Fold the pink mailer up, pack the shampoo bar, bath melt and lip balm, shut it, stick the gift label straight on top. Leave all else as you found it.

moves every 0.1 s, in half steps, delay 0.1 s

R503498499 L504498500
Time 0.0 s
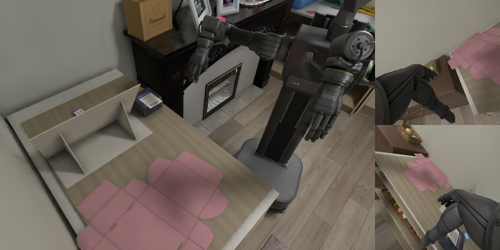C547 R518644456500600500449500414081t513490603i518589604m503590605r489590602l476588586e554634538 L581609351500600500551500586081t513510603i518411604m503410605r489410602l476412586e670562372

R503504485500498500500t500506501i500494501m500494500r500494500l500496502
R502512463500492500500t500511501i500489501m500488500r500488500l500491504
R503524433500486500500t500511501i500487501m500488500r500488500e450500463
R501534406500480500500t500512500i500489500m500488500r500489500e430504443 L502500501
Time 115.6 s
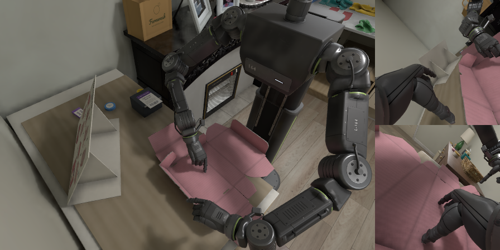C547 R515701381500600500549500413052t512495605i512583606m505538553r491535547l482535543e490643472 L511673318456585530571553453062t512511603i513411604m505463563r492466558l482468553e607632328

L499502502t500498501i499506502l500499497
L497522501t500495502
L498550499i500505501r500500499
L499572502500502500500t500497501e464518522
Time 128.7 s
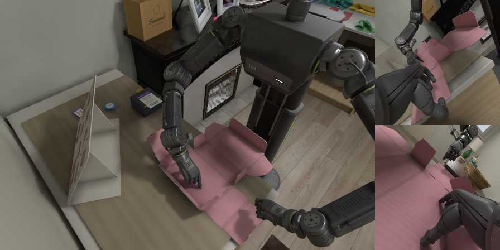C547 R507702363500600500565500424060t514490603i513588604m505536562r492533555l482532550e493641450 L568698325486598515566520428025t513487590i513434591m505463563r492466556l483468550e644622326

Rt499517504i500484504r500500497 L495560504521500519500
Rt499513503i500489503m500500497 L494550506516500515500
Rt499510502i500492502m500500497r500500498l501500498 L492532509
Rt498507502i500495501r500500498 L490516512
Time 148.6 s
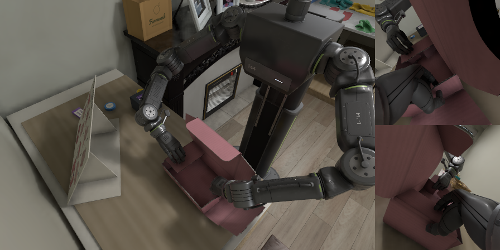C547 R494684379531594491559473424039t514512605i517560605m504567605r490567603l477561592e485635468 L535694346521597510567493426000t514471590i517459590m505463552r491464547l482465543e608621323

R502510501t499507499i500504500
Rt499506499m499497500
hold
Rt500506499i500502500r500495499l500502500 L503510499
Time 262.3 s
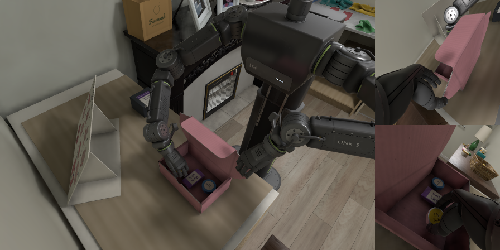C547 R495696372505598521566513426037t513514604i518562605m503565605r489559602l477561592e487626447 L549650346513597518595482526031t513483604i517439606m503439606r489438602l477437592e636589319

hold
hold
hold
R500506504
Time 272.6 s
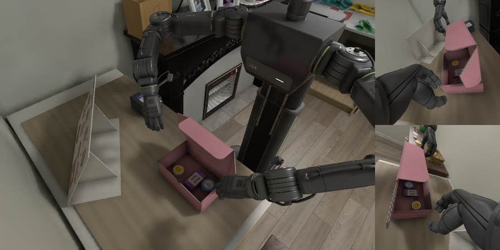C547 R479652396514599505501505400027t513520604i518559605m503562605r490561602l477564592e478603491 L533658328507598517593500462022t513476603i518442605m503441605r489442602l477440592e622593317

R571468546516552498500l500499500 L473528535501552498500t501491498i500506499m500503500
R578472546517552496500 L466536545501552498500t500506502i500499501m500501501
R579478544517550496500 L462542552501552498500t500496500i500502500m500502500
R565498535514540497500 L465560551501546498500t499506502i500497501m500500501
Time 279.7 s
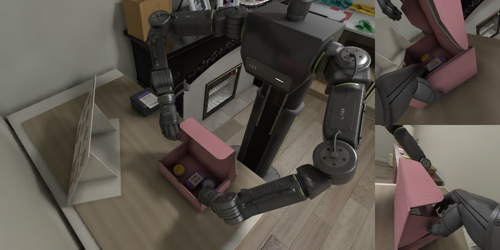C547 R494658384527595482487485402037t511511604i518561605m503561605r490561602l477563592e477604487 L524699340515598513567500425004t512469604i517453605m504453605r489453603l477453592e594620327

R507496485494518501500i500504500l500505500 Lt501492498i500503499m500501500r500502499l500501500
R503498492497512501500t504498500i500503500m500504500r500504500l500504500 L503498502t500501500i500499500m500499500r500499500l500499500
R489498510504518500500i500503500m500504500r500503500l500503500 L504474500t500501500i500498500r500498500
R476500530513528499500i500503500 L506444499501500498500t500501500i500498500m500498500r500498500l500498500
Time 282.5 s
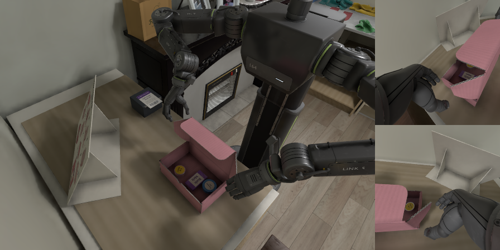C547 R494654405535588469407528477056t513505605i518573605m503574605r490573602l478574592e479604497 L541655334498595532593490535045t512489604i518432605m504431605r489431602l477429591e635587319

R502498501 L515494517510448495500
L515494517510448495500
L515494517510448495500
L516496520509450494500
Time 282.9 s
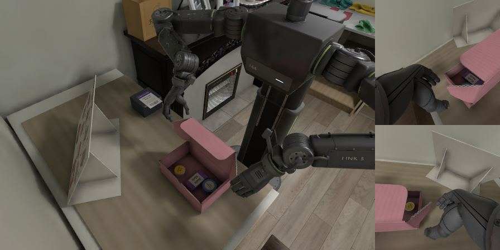C547 R494654405535588469407528477056t513505605i518573605m503574605r490573602l478574592e479604496 L543654336491593536580485558045t512489604i518432605m504431605r489431602l477429591e637588319

L516496520509450494500
L515498521510450495500t500503500i500497500m500498500r500498500l500498500
L515498524512448496500t500505500i500495500m500495500r500495500l501497501
L514498526512448496500e483498496
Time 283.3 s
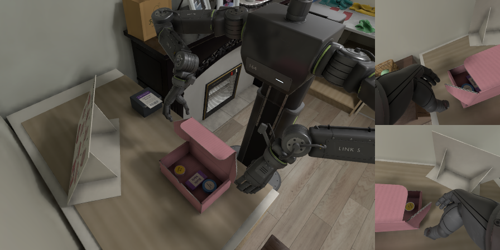C547 R494654405535588469407528477056t513505605i518573605m503574605r490573602l478574592e479604496 L545654339484591537561479576048t512491604i518430605m504430605r489430602l477428591e637589319

L515500531514450497500t500503500m500497500
L513502532513452499500l500499500
L510502525510464499500
L505502518
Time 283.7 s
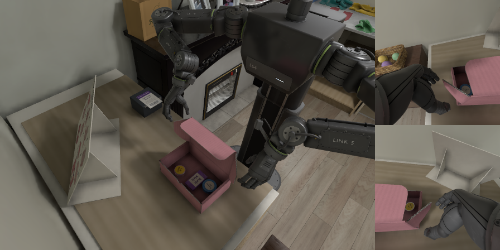C547 R494654405535588469407528477056t513505605i518573605m503574605r490573602l478574592e479604496 L547654343475589538539473588055t512494604i518427605m503427605r489426602l477426592e634590319

hold
hold
hold
hold
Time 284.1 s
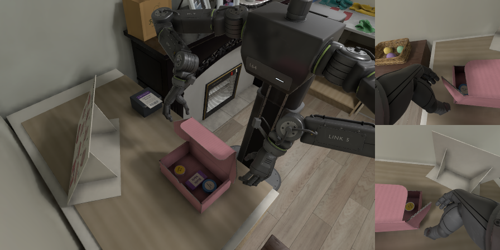C547 R494654405535588469407528477056t513505605i518573605m503574605r490573602l478574592e479604496 L547654345473588538533471590055t512494604i518427605m503427605r489426602l477425592e633590318

R508498503t500499500i500502500m500501500r500502500l499503499 L503498502499504502500t500502500i500498500m500498500r500498500l500498499
R516496501i500501500m501500500r500501500l499502499 L504496505499508502500t500501500i500499500m500499500r500499500l500499500
R528496487502504497500e490496467 L492496516503504499500
R536496471505506492500t500502500i500497500m500498500r500497500l500499500e484490440 L478496531508500495500t500498500i500503500m500503500r500503500l500501500
R539496454506510487500t500508500i500496500e480484420 L461496539512494493500t500493500i500504500m500502500
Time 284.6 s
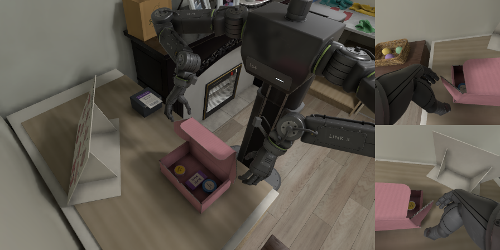C547 R498654402536588469407531479055t513505605i518573605m504573605r490573602l478572593e478603493 L545654347475588540535469589055t512495604i518427605m503427605r489427602l477425592e632590318

R535498446506510487500t500502500i500498500m500498500r500498500e482480414 L452498541513492492500t500497500m500502500r500502500l500502500
R526498448504504486500t500501500i500499500m500499500r500497500l499500499e485478431 L453498532512496493500t500498500r500504500l499503500
R518498457503498488500t500509499i500494500m500496500r500495500l499498499e489478450 L460498524512502496500t501490500i500506500m500504500r500505500l499505500
R507498467500494488500t501520497i500488499m500494499e495482468 L468498513512506496500t501480497i500512499m500507499l500504500
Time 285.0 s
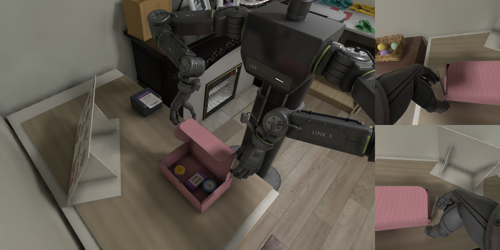C547 R502654395541586470409537483049t513510605i517572605m503571605r490570602l477569593e476600482 L539654352477586545531463588048t513490604i517430605m504428605r489430602l477429592e621588317

R499500473500494488500t501522496i500487499m500493499r500495500l499497498e497490479 L473500504511508498500t501478496i500513499m500507499r500505500l500505500
R489502476500496488500t502525493i500483497m500491498r500495500l500497499 L474502495512504496500t502476493i500515498m500507499r500504500
R484506477503502488500t502519494m500493499 L474504485512498496500t502481494i500513498m500505499
R476508478504506486500t502518493i500482496m500490498r500495500l500496500 L474508481512494493500t502482493i500517496m500510498r500504500l500503500
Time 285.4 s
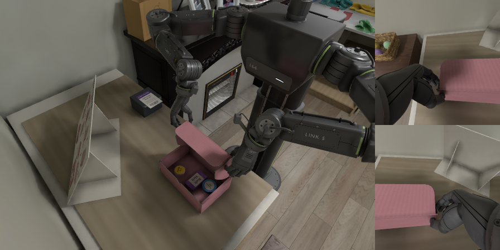C547 R501654391547584472412543481016t514532601i517560604m503561603r490564602l477565592e475599479 L535654352480584551533457584018t513468601i517439605m504437604r489435602l477434592e618588318

R474512478506510487500t501511496m500492500r500492500l500493500 L474510478512490493500t501488496i500516496m500508499r500508500l500508500e478498500
R474514478506514487500t500508497m500495500 L474514478513486492500t501491497
R474516478508516488500t501509497i500487497m500496500r500493500l500493500 L475518477513482492500t501490496i500515496m500505500r500507500l500507500
R474520478508518488500t500506498i501490498m500498500 L473520475510480492500t501492497i500513497m500502500
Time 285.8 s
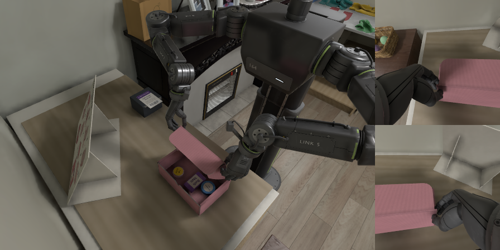C547 R497656388550582472414549489006t513535600i517555604m503554603r490556602l477558592e475600476 L531656348480581555525450583008t513465600i517444604m504445603r489443602l477442592e614588318

R473524475508520491500i501490498m500497500r500495500l500495500 L473526475505480492500t501490497i500513497m500503500r500505500l500504500
R470532473508520495500t501506499r500496500l500496500 L470534473503482492500t501491497
R469540470508518498500t501503500i500492498 L468542472501482491500t501492498m500502500r500504500l500504500
R469550470507512500500t500499501i500494499m500500501r500497500l500497500 L468552472498486492500t501497500i500509498m500501501r500503500l500504500
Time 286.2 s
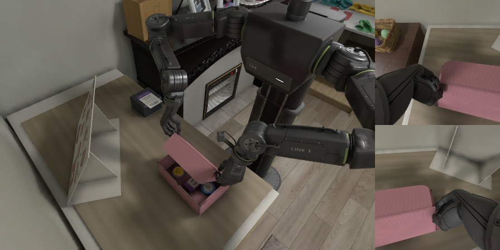C547 R492660384551581470415553500003t513536601i518553604m503551603r490551602l477553592e475602471 L526660344478581555515447584004t513464600i517446605m504448603r489448602l476446592e609590318

R472556473506508502500t500496502i500496499m500501501 L470558476t501502501i500507498m500499501
R478554479t500494502i500497500m500502501 L476554482499496494500t500504502i501505499m500498501
R486546484503502502500t500494502i500499500 L483546489498500496500t500506502i501504499m500498501
R494530491t500495502i500500501m500502501 L491530496t500505502i500502500m500498501e475508505
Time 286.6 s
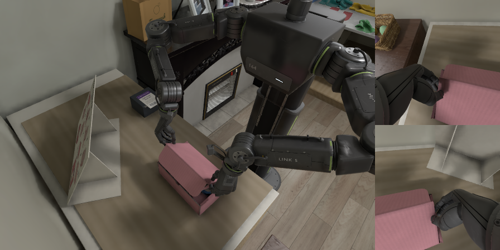C547 R487668380550582471415553504010t513531603i518553605m503552604r490549602l477551592e476605466 L522668340479582554509447584009t513468603i518446605m504447604r489450602l476449592e603594319

Rt500496501e501502487 Lt500505501i500501500e484504506
hold
Rt500498500 Lt500503501i500501500m500499500
Rt500498500i500499499 L501502503500500500500
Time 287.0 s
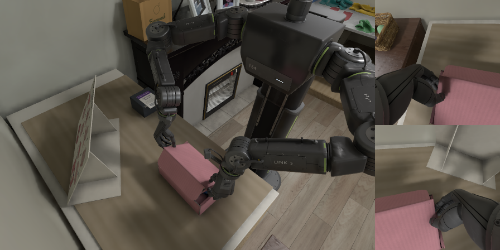C547 R487670380549582471415552505015t513527604i518554606m503554605r490549602l477551592e476605465 L521670339479582553509448585015t512473604i517445605m504446605r489450602l476449592e602594320

Lt500503501i500500501r500494500l500494500
Rt500497501i500501500m500502501r500507500l500507500 Li501500500
Rm500502500 Lt500502500
L502500504
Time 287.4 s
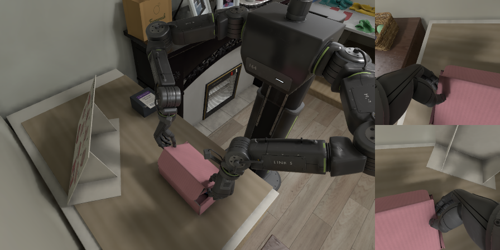C547 R487670380549582471415552505019t513524605i517556605m503555605r490555602l477557592e476605465 L521670339479582553509447585019t512476605i518444605m504445605r489445602l476443592e602594320

hold
Ri501500500 Li500502500
R503498499500498504500i501499500 L502498504497500501500
R504494500499500509500m500499500 L504494505489498502500i500503500
R504490500500502519500t500498499i501502499m500502500r500503500l500502500 L504490505482496502500t500503500i500500499m500497500r500497500l501497500
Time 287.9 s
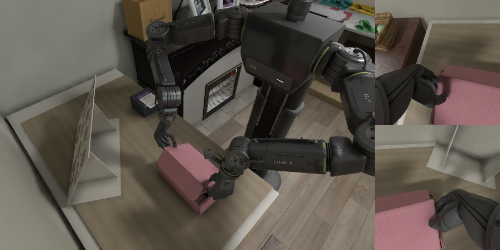C547 R487670379548583471414551504020t513523605i518556606m503555605r490556602l477558592e476605465 L521670339479583552509449585019t512476604i518444606m504445605r489444602l476443592e602594320

R506490502501508524500e499478483 L507490504475490503500
R503492502503512528500t500496500i500504500m500504500r500504500l500504500e499470476 L506492502473486501500t500505500i500496499m500495500r500496500l500495500
R502494504504514527500i500504500m500503500e501468469 L507496500474486500500i500496500l500497500
R500496504504510524500t500495500i500506500m500505500r500504500l500505500 L506496499476490501500t500505500i501494500m500495500r500496500l500495500
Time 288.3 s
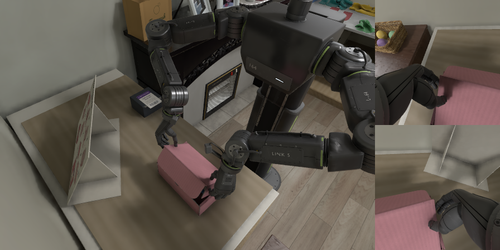C547 R487669380536589470409540509027t512520604i518560605m503559605r490560602l477561592e476602462 L522669339476588540504460592028t512481604i517441605m503441605r489440602l477439592e600593320

R498496503502502523500t500496500i500504500e503476473 L503498499478498500500i500495501l500497500
R497498501500494522500t500495500i500503500m500504500r500504500l500504500e501470479 L501498498479506503500t501504500i500495500m500495500r500495500l500495500
R496498500499486521500t500494500i499503500m500504500r500504500l500504500e501466484 L499498497481514504500t501504500i500497500r500496500l500496500
R496498500498480518500t501493500i500503500m500505500r500505500l500505500e500466488 L498498496482518505500t501505500i500496500m500496500r500495500l500495500
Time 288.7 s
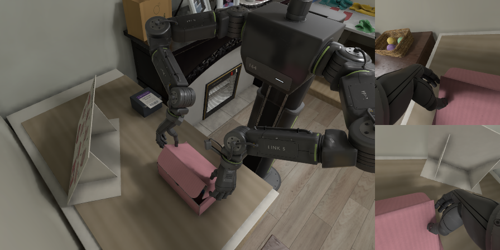C547 R486669380525592471405529509037t512514604i518564605m503564605r490564602l477566592e476597459 L522669338475592530506471595038t512485604i518435605m503435605r489435602l477433592e598592321

R495498497497478515500t501494500i500503500 L496498495484522506500t500505500
R495498497496478514500i500504500m500504500r500504500l500504500 L495498497485522505500t500506500i500496500m500496500r500496500l500496500
R495498497496478514500t500499500 L495498497487520506500l500498500
R495498497497480512500t500497500i500505500m500505500r500505500l500504500 L495498497488518504500t500506500i500496500m500496500r500496500l500496500
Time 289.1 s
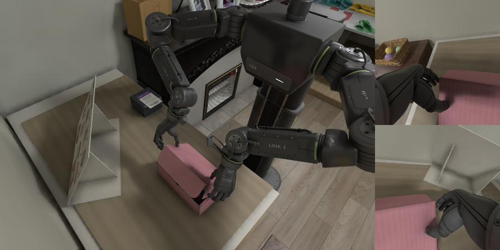C547 R485669379521594472402521497048t513508604i518569605m503569605r490569602l477571592e476595459 L521669337476594525517479596048t512492604i518431605m503431605r489431602l477429592e599592321

R495498497498482511500t500497500i500504500r500505500l500504500 L495498497490518505500t500506500i500496500m500496500r500495500
R496498495498484511500t500497500i500504500m500504500r500505500l501501500 L495498497491516503500t500506500i500496500m500495500r500495500l501498500
R496498495498486511500t499497500i500503500m500503500l501501500 L496498495491516503500t500502500i500497500l500498499
R498498496499486509500t499496500i500504500m500504500r500504500l500504499 L496498495491514503500t500502500i500495500m500495500r500496500l500496498e500494500
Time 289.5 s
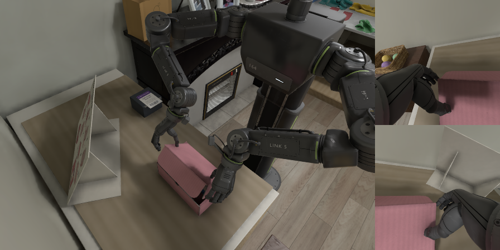C547 R483669378518594473402516488057t513504604i518573605m503573605r489574602l477574592e476594459 L520669336476594522526484595059t512498604i518427605m503426605r489426602l477425592e599592321

R498498496499484509500t500495500i500504500m500504500 L495498497492516502500r500496500
R496498495500484507500t500495500i500504500m500504500r500504500l500504498 L495498497492516502500t500503500i500495500m500495500r500495500l500494498
R496498495500484507500t500495500i500504500m500504500r500504500l500504498 L494498498492516502500t500503500
R495498492500484507500i500504500m500505500r500505500l500505498 L494498498493516500500t500504500i500496500m500496500r500496500l499494498
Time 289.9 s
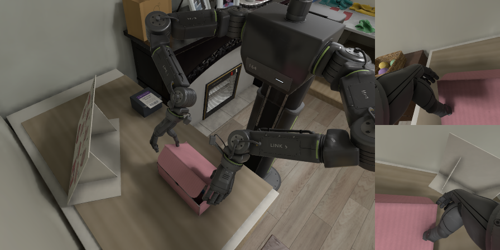C547 R483669378517595474403512480067t512498604i518578605m503578605r489579603l477577591e476594460 L519669336477595520534489593067t512501604i518421605m503421605r489421603l477422590e599591321

R497498493500484507500i500504500m500504500e502492494 L494498498493516500500t500504500i500497500m500496500r500497500l499496498
R497498493502484508500t500497500i500505500m500505500r500504500l499506497 L494498498493516500500t501505500i500496500m500496500r500496500l500496498
R497498493502484508500m500504500r500504500 L492498497493516500500t501504500i500496500m500496500r500496500l500496498
R497498493503486507500t501498500 L492498497493514500500t500501500
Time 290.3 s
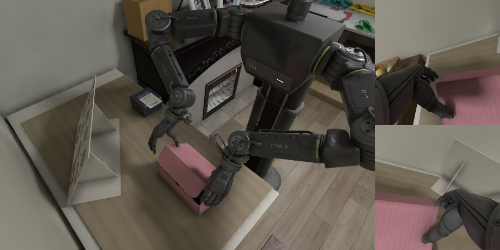C547 R482669376515596476404508472078t512494604i518584605m503584605r489584603l477582589e476593459 L518668335478596518542492590078t513507604i518416605m503417605r489416603l477418589e599590321

R496498495501490506500 L494498498494510498500
R498498496501492503500
L498498499498504499500
Lt500498501
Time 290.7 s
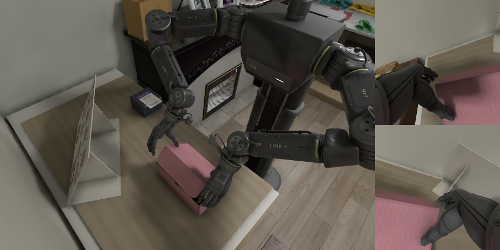C547 R481668375514596478406506467080t513492604i518585605m503585605r489585603l477582589e476593459 L517668335480596517546494589080t513508604i518415605m503415605r489415603l477417588e599590321

hold
Rt500502501 Lt500497501
hold
Lt500497501
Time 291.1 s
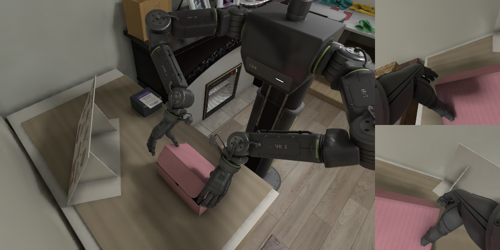C547 R481668375514596478406506466080t513493604i518585605m503585605r489585603l477582589e476593459 L517668334480596517547494588080t513507604i518415605m503415605r489415603l477416588e599590321

R502498501499500502500t500501500i500502500m500502500r500502500l499504498 L501498503499500502500t500499500i500498500m500498500r500498500l500497499
R502496501498498506500 L502498504495502504500
R506496499497492508500t500501500i499500500m500501500r500500499 L501496506492506505500t500498500i499500500m500499500r500500499l500499499
R508494495498482511500i500499500l500502499 L499494509489516502500
R511494490500472512500t500502501i500498500m500498500r500498500l500501500 L494494513488526500500i500502500m500502500r500502500l500501501
